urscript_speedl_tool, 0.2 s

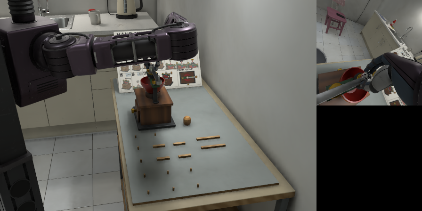R -24 419 1127, -1 100 0, -77 0 64, 23, tips 13 20 105, 21 55 106, 6 57 105, -8 34 55, -18 33 50. Base. Camera 656, 0 46 89, 100 0 0

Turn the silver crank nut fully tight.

speedl(in_tool([-0.003, -0.002, 0.002, 0.02, 0.03, 1.79]), a=5)
rq_move(238)
set_thumb([0.003, 0.056, -0.019])
set_index([-0.004, -0.028, -0.010])
set_middle([-0.005, -0.027, -0.012])
set_ring([0.000, 0.000, -0.013])
set_little([-0.001, 0.000, -0.010])
set_base([0.000, 0.000, 0.00])
